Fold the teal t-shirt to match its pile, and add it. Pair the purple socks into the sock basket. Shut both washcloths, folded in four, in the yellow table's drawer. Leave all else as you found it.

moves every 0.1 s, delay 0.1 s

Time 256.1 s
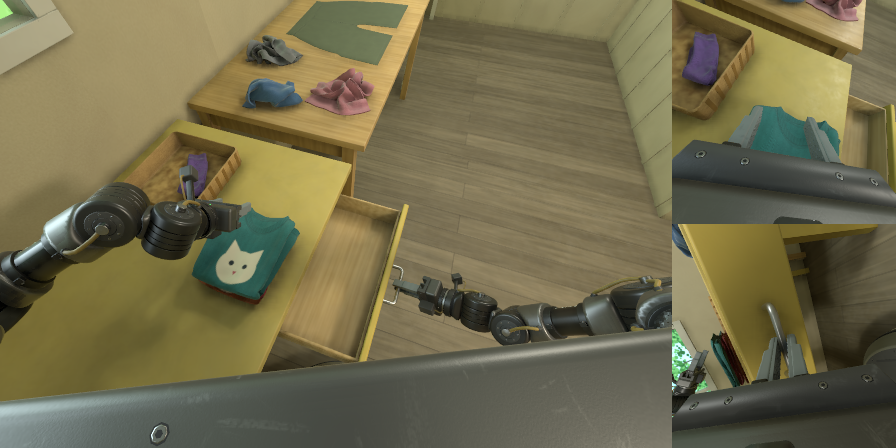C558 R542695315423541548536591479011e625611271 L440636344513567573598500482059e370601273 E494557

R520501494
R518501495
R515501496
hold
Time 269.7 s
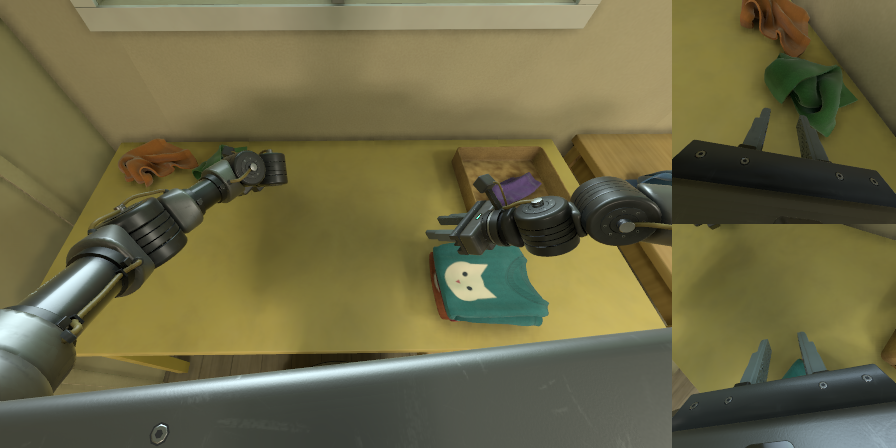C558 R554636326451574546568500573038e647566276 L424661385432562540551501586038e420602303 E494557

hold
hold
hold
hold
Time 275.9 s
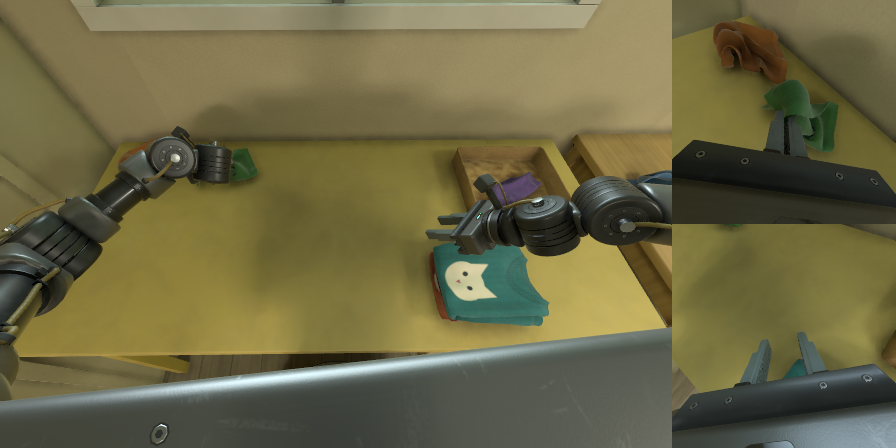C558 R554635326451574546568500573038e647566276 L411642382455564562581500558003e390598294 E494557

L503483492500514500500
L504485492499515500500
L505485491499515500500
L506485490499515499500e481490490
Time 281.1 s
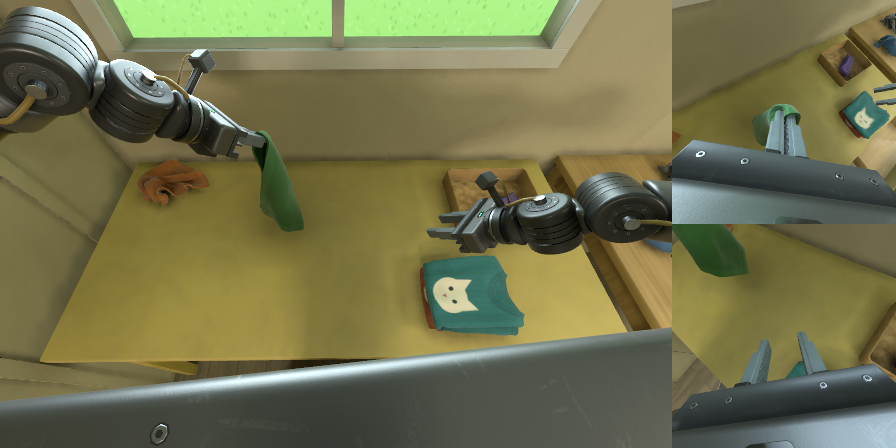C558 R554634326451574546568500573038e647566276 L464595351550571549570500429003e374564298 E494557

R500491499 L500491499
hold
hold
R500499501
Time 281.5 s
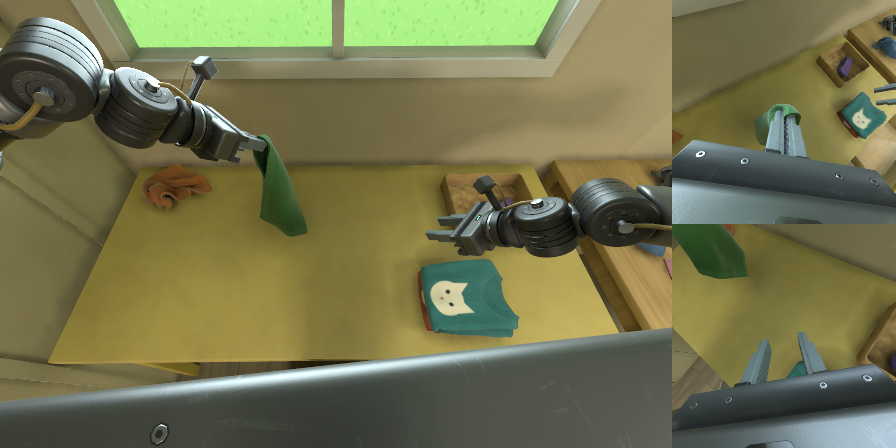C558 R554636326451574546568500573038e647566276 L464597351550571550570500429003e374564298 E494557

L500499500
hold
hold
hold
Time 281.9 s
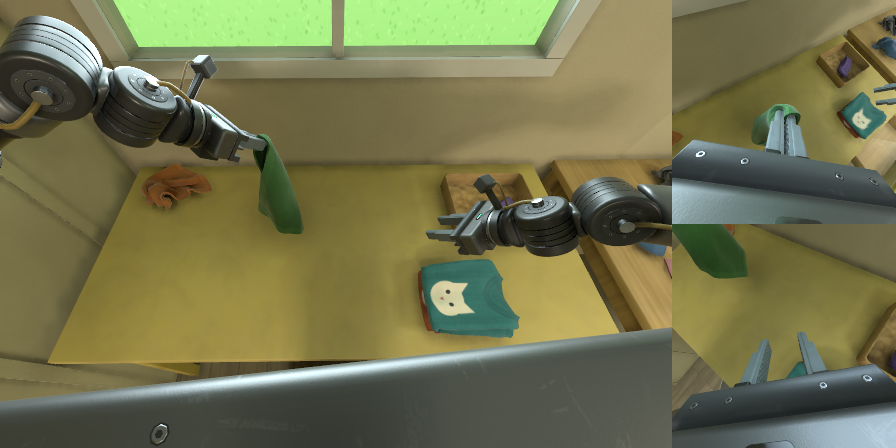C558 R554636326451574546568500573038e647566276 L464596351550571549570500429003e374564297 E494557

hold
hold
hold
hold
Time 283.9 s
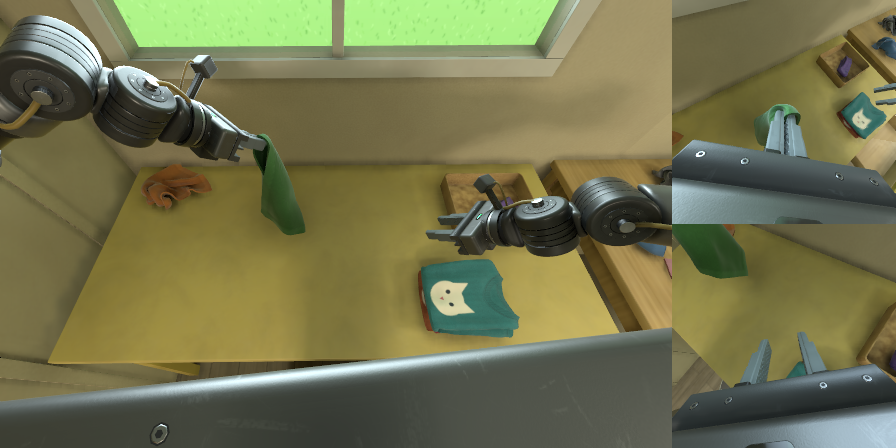C558 R554636326451574546568500573038e647566276 L464596351550571550570500429003e374564297 E494557

hold
hold
hold
hold
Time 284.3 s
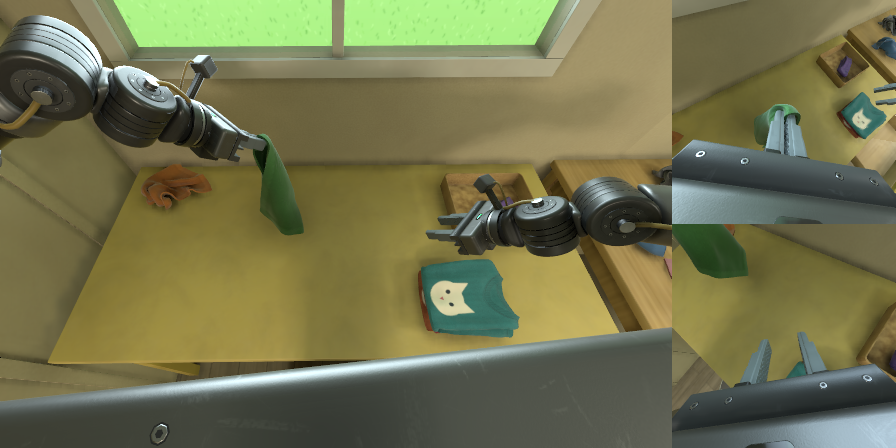C558 R554636326451574546568500573038e647566276 L464596351550571550570500429003e374564297 E494557

hold
hold
hold
hold
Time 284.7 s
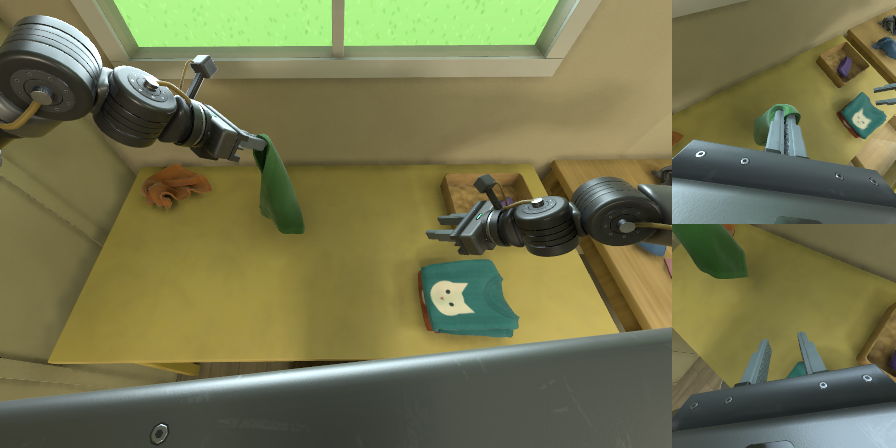C558 R554636326451574546568500573038e647566276 L464596351550571550570500429003e374564297 E494557

hold
hold
hold
hold
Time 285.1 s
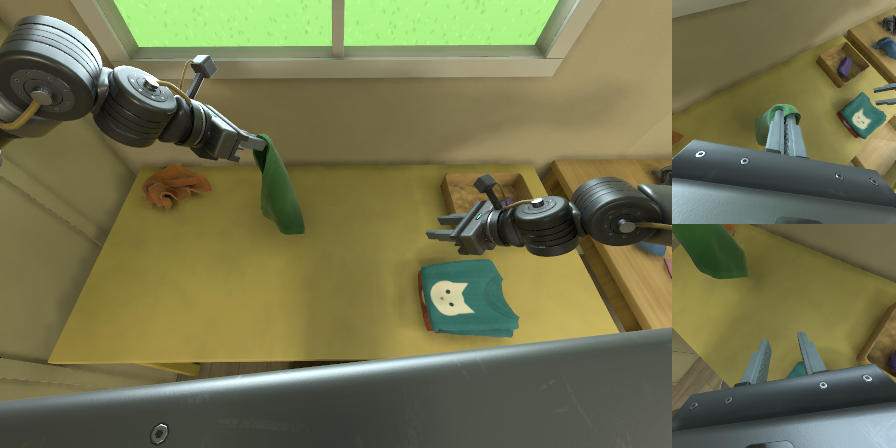C558 R554636326451574546568500573038e647566276 L464596351550571549570500429003e374564297 E494557

hold
hold
hold
hold
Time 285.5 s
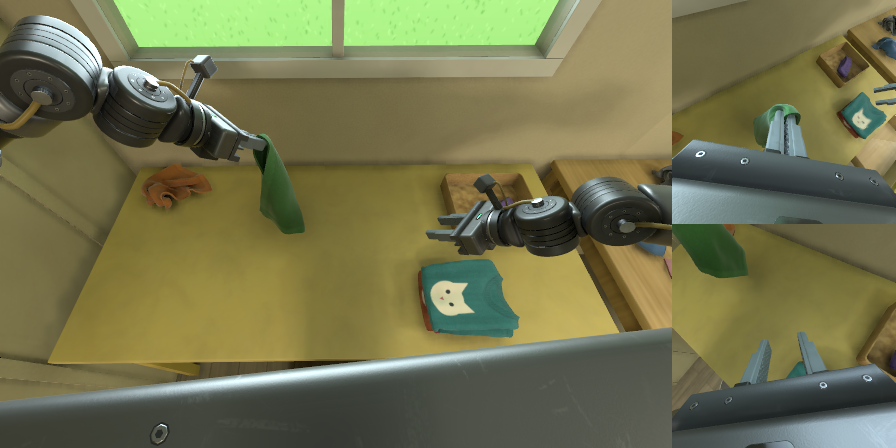C558 R554636326451574546568500573038e647566276 L464596351550571550570500429003e374564297 E494557

hold
R499501500 L500500499502503501500
R499502500501499501500 L500499499504506503500
R498502500 L501499499507511505500
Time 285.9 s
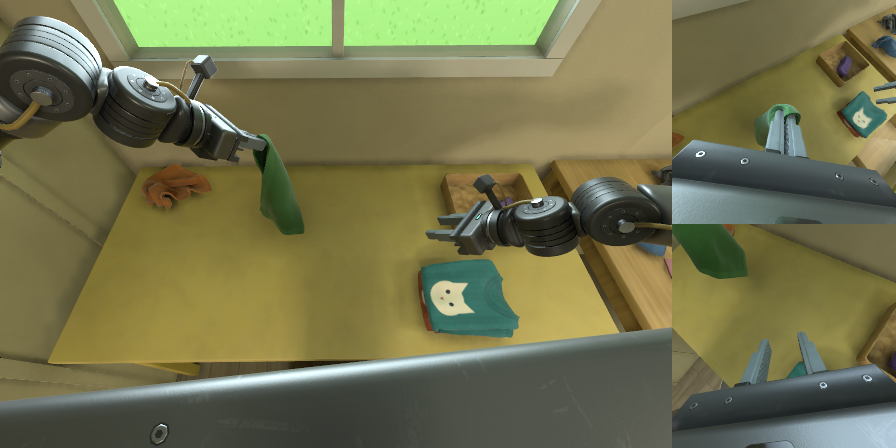C558 R554636326451574546568500573038e647566276 L464596350551571549568502427003e374564297 E494557

R498502500502498502500 L502499498509514507500
R497503501502498502500 L502499498510515507500
R498504500502498502500 L501499497510515507500
R496503500502498502500 L501499497510515507500
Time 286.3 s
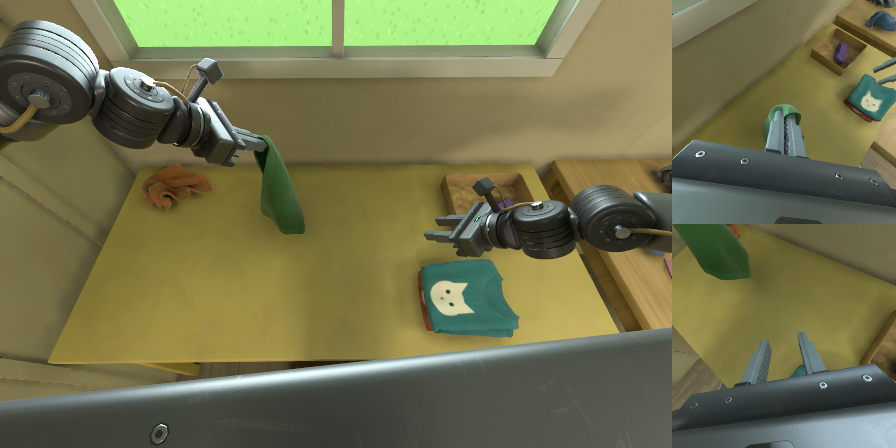C558 R553637326448572546566500575038e647567275 L464596350554569548553517417003e373565296 E494557

R496503500501498503500 L501499497510515508500
R495503501501498503500 L502499498510515508500
R496504501502498502500 L502498498510515507500
R496504500502499502500 L502499497510515507500
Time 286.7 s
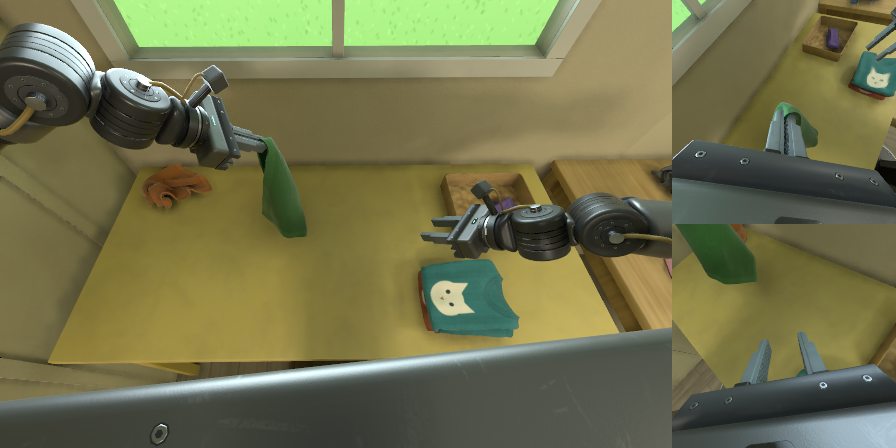C558 R551638327444569546564500577038e647569274 L465596349556568546532534411003e372565296 E494557

R495504500502499502500 L502499497510515507500
R495504500502498502500 L502499497510515507500
R495504500502498502500 L502499497509515507500
R495504501502498502500 L502499497510515507500
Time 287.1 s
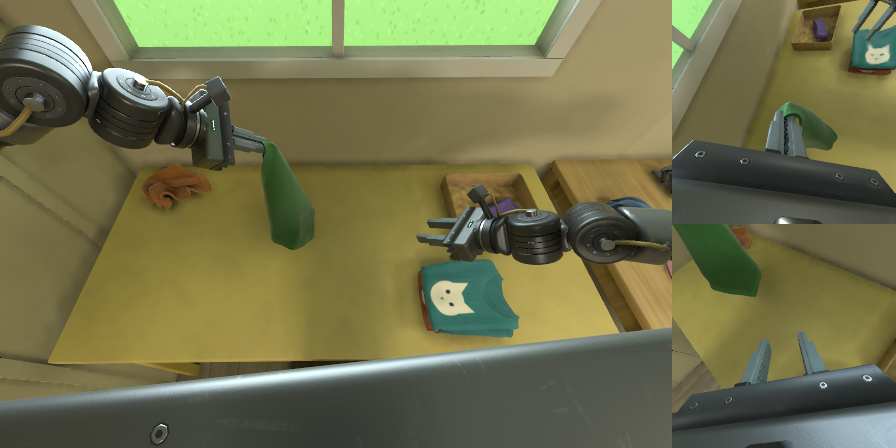C558 R549640327441566547562500578038e646571274 L466595348559568544509548413003e371565295 E494557

R495504501501498502500 L502499497510515507500
R495503501501498502500 L502499497511515507500
R495503500501498502500 L502498497511515506500
R494504500501498502500 L501498497511515506500
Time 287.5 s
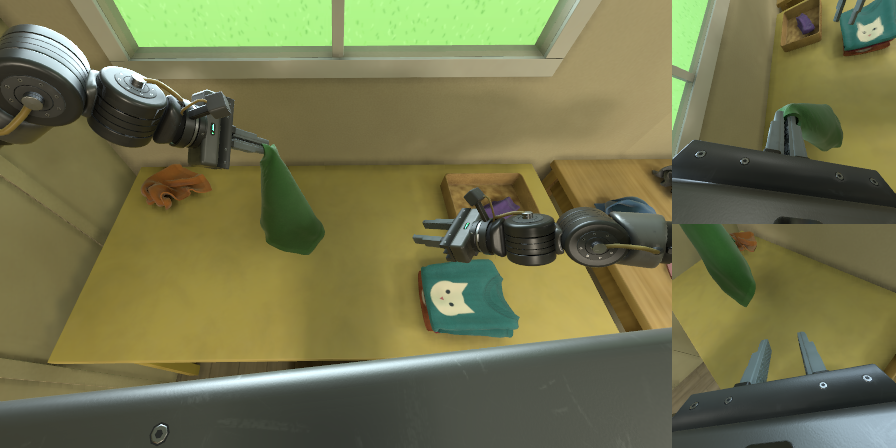C558 R547642327438564546560500580038e646573274 L467595346562567541486560421003e371565294 E494557

R494504500501498502500 L501499497511515506500
R494503500501498502500 L502499497511515506500
R494503501502499502500 L502499497511515505500
R494504501502499501500 L502499497511515505500
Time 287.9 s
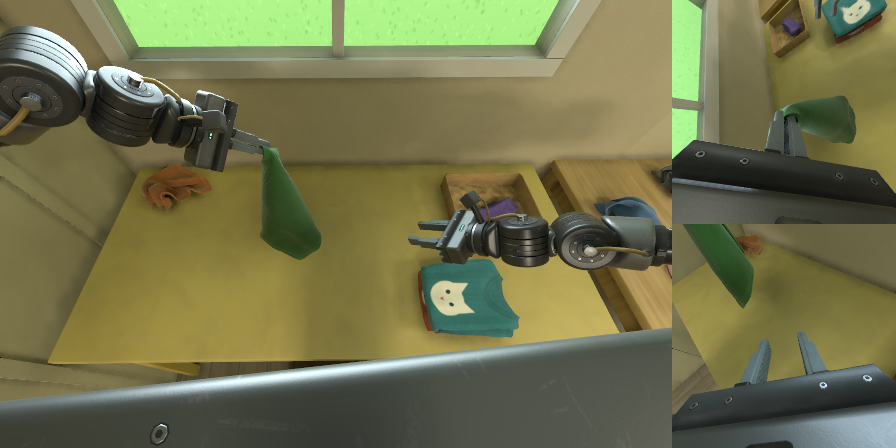C558 R545643327435561546558501581038e645575275 L467594345565566538466569436003e370565294 E494557

R493504500501498501500 L502499497512515505500
R493504500501498502500 L503499496512515506500e498497499
R493504501501498502500 L503499496511514506500e500495501
R493504501501498502500 L503499497511514506500e498494500
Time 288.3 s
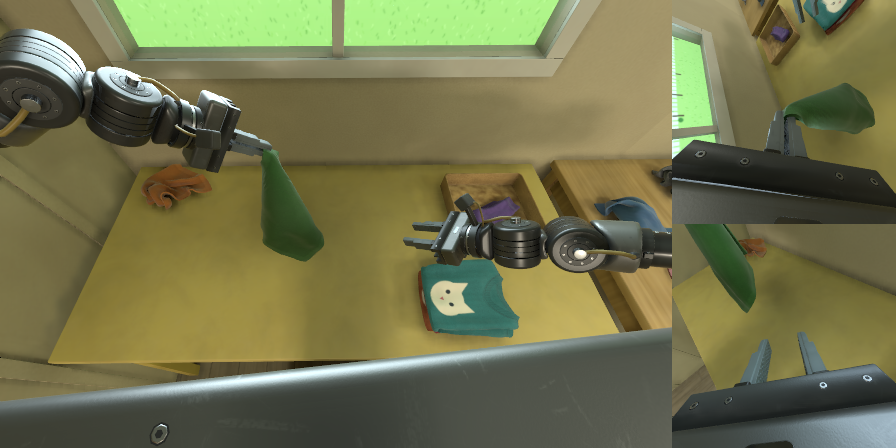C558 R542645327433559545556500583038e644577276 L468594344567565535449575457003e369565293 E494557

R493504501501498502500 L502499497511515505500
R493504500 L502499497511515505500
R492504500501499501500 L502499496511515505500
R493503501502498502500 L502499496511515506500
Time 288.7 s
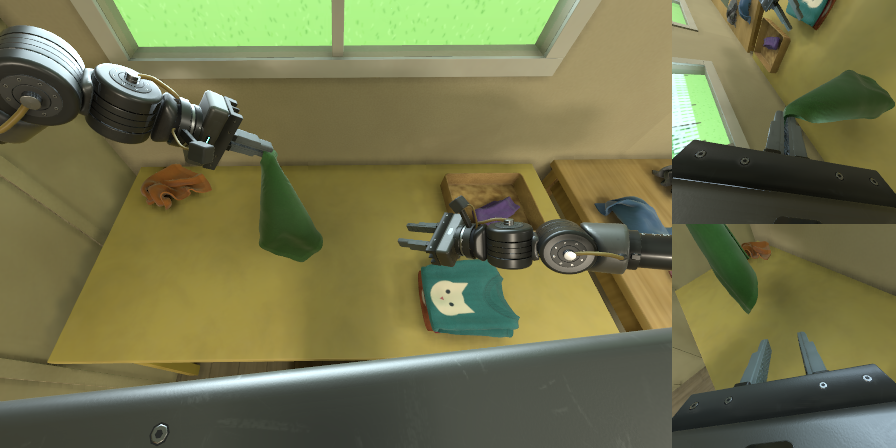C558 R539647328431557544554500584038e642580277 L469594343569565531437575481003e369563293 E494557

R493503501 L502499497511515506500
R494504500501498502500 L503499497511515506500
R493504500501498502500 L503500497511515505500
R494503501501498502500 L502500497512515505500
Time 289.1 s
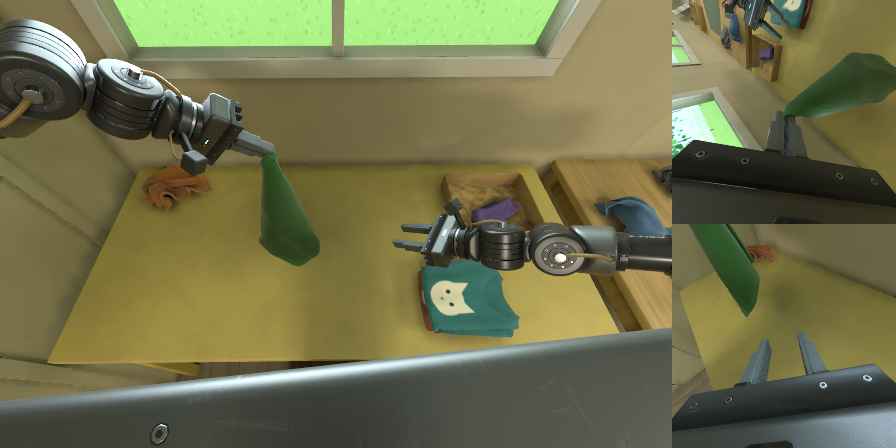C558 R536648328428554543552500586038e640582278 L470593341570566526430571507003e369562294 E494557

R494503501501499502500 L501500497512515504500
R494503500501499502500 L502500497512515504500
R494503500501499502500 L502500497512514503500
R494503501501498502500 L503499497512515503500
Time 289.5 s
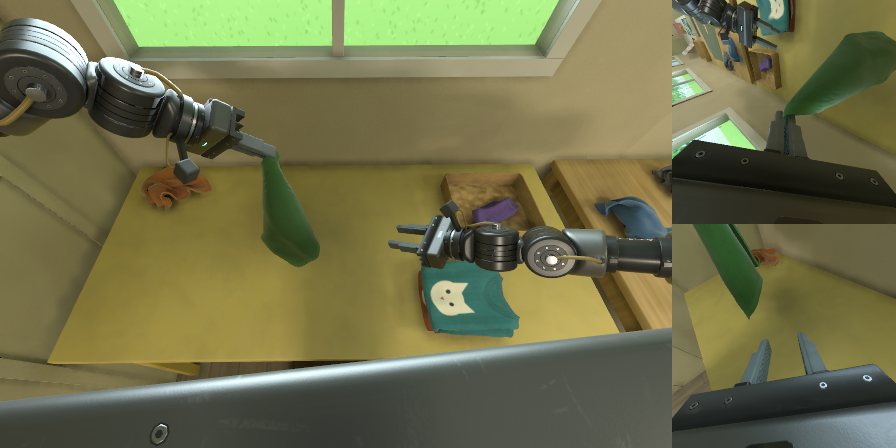C558 R534649329426552543550500587038e639585279 L471594340571566523430564533003e370562294 E494557

R494503501 L502499497512515503500
R494503500501499502500 L503499497512515503500
R494503500501499502500 L502500497512515502500
R495503500501499502500e496503504 L502500497512515502500
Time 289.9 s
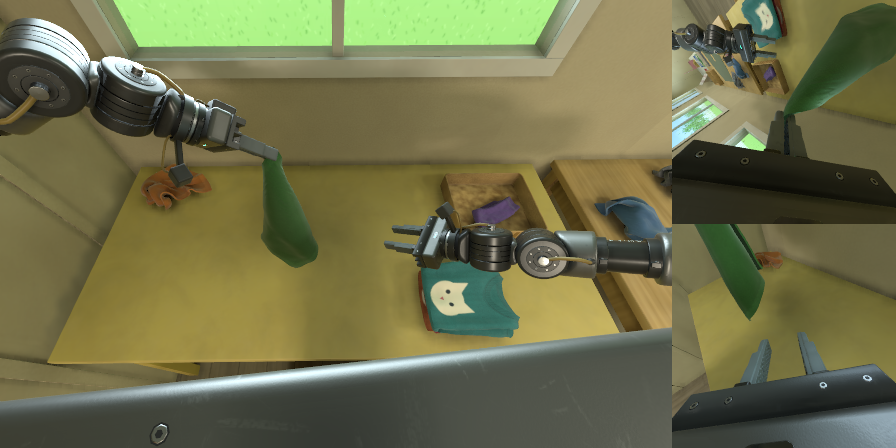C558 R532651329424549542549501587038e637587280 L472593339573566519437554557003e370561295 E494557

R495502501502498502500 L502500497512515502500
R494502501 L502500497513515503500
R494502501501499502500 L502500497512515503500
R494502501501499502500 L502500497512515503500
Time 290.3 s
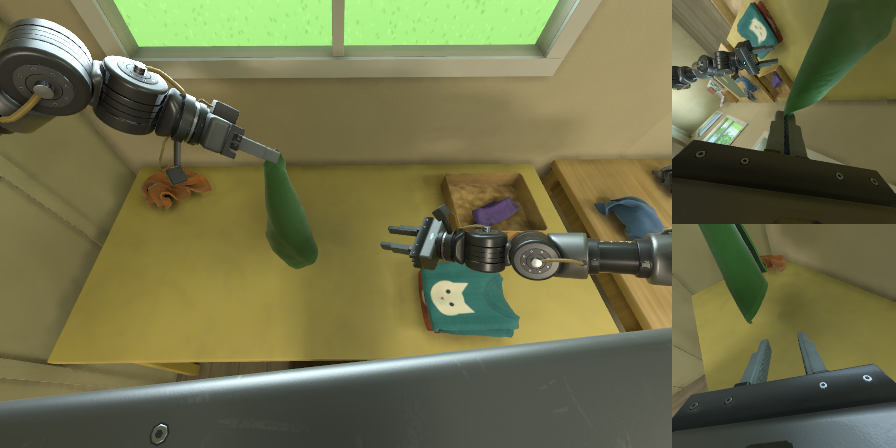C558 R529652329422547541547500588038e636588281 L473593338575565515450540577003e370561295 E494557

R495503501501499502500 L503500497512515503500
R495503501501498502500 L503500497513515503500
R495502500501498502500 L502499498512515503500
R495502501501499502500 L502500498512515502500
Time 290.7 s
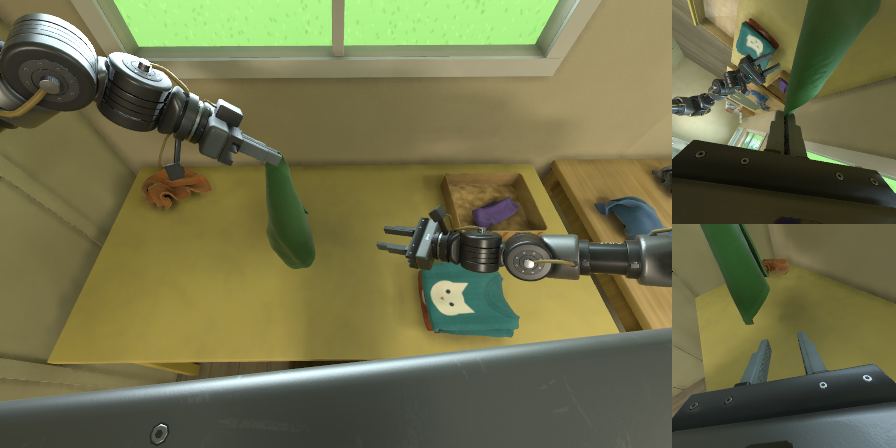C558 R527653330419543540545500589038e634590282 L474594337575566510467523591003e371560296 E494557

R495502500501499502500 L502500497511514502500
R496502500 L501500497510512502500
R497501500500499501500 L501499498507509502500
L501500499504505501500
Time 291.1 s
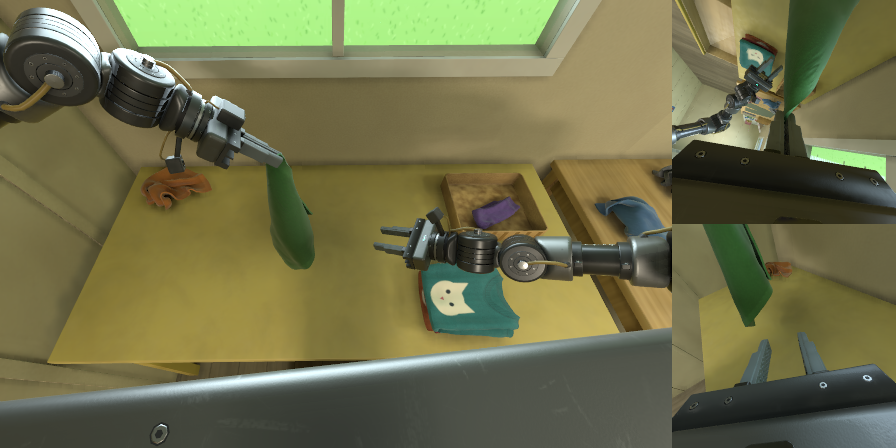C558 R525653330418541540544500590038e633592282 L474593336574567506484509598003e372558297 E494557

L500500500
R500500500
hold
hold
hold
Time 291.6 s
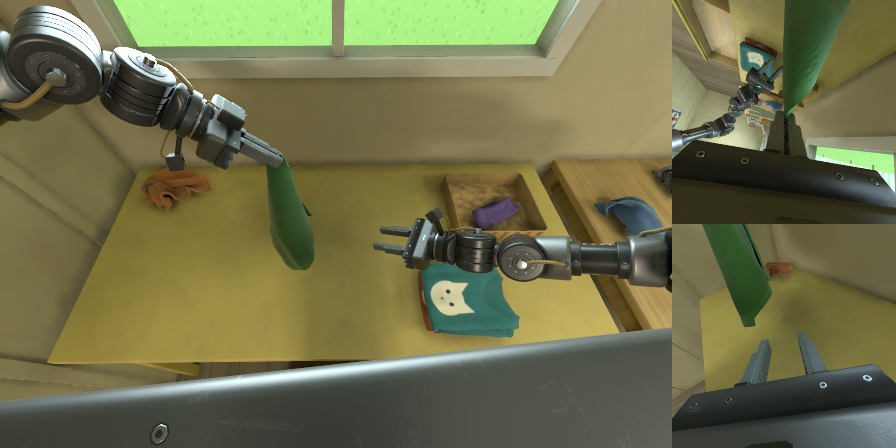C558 R525654330418541539543500590038e633592283 L474594336574567505487507599003e373558298 E494557

hold
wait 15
R499500500
R495499503501499502500
R490497506502499503500
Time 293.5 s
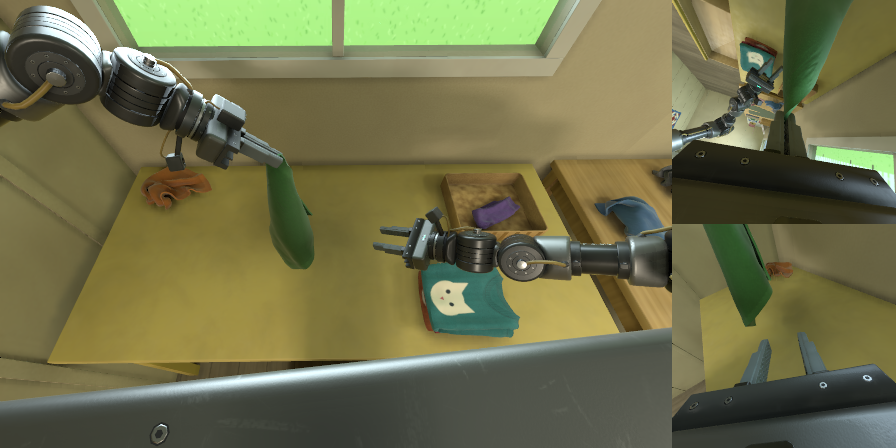C558 R525654330418541539543500590038e633592283 L474593336574567506487507599003e373558298 E494557

R484495510502498505500
R480494513503497507497
R476493515503496508500 L500500500
R476494515503496508500
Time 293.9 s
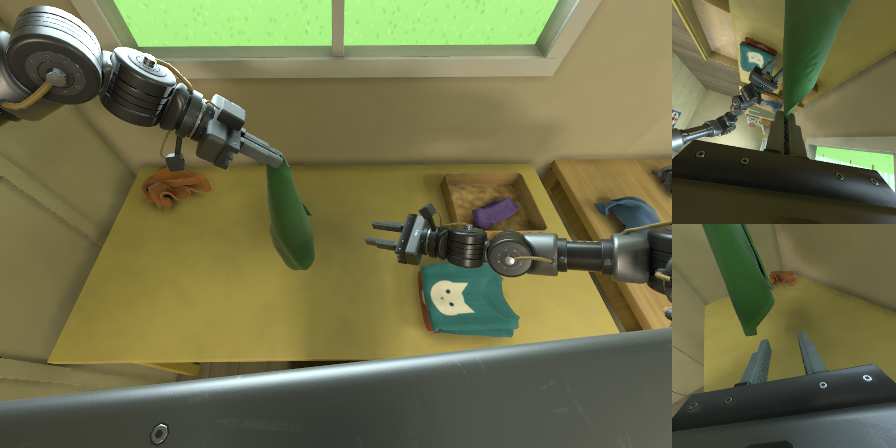C558 R519652334414534538540500592038e628595286 L474593336574567506487507599003e373558298 E494557

R476494514503496509500
R476494513504496509495
R475494512504495510500
R475494511504495510500e475513511
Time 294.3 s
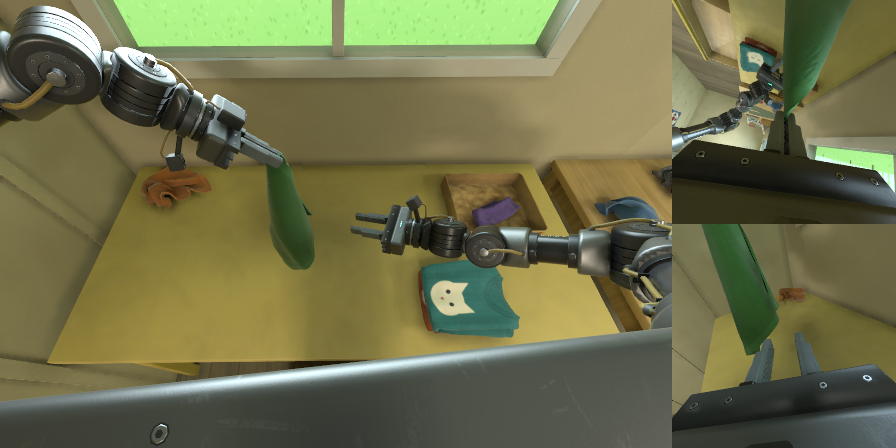C558 R510650340408522534535501594030e621601290 L475594336574567506487507599003e373558298 E494557

R475497510503497507500e475511511
R474498509e477508511
R473499508500500501500
R475499507
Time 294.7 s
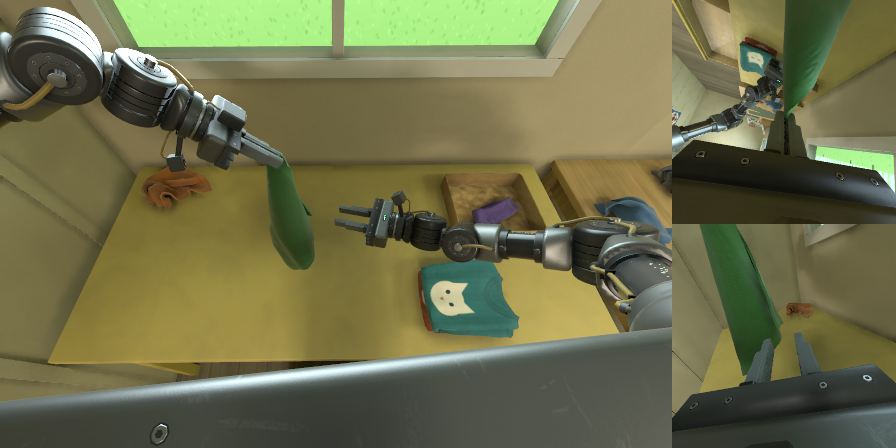C558 R499649344405511530530500595030e611606294 L475594336574567505487507599003e373558297 E494557

R479499506
R485500504
R492500502
hold
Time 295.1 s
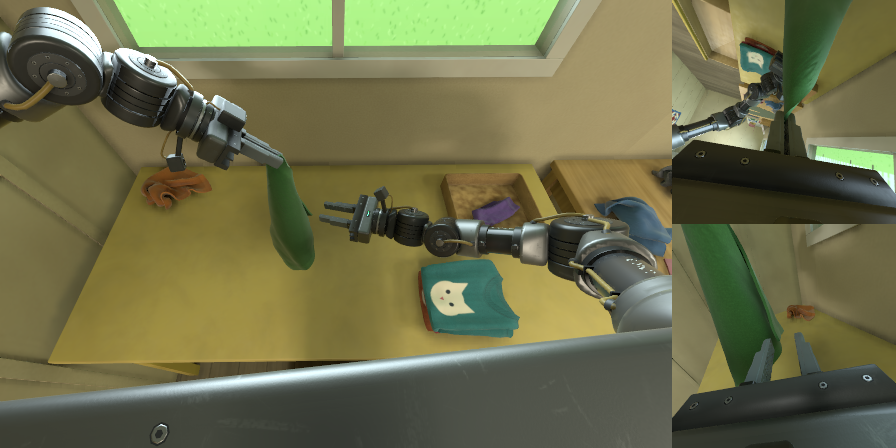C558 R491648347405511530530500595030e604608298 L475594336574567506487507599003e373558298 E494557

hold
hold
R498500501
R494501502
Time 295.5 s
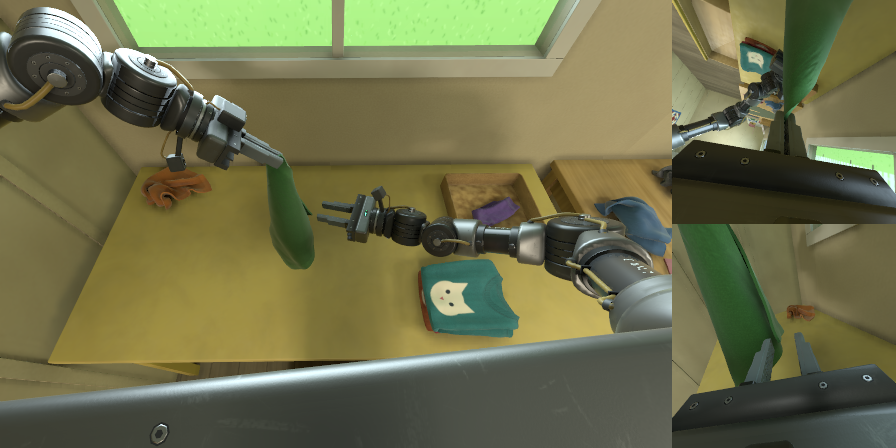C558 R490648347405511530530500595030e603608298 L475594336574567506487507599003e373558298 E494557

R490501503
R489501504
R487501505
R487501505
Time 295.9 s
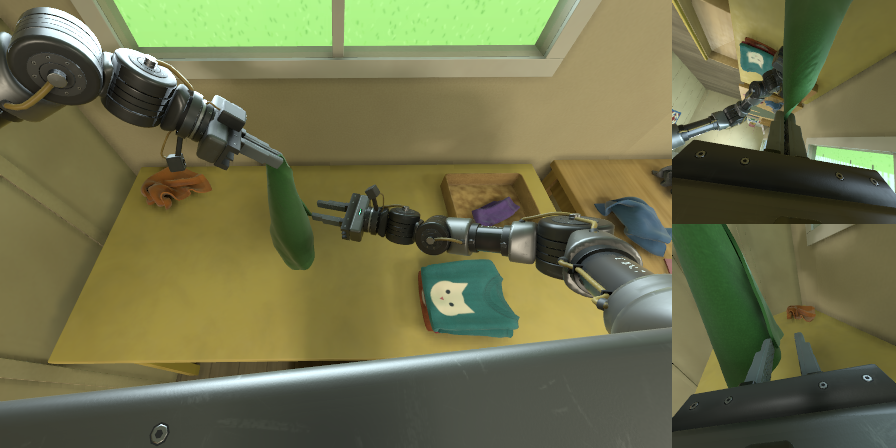C558 R486649349405511530530500595030e600609299 L475594336574567506487507599003e373558298 E494557

R487501504
R487501503
R489501503
R492500502
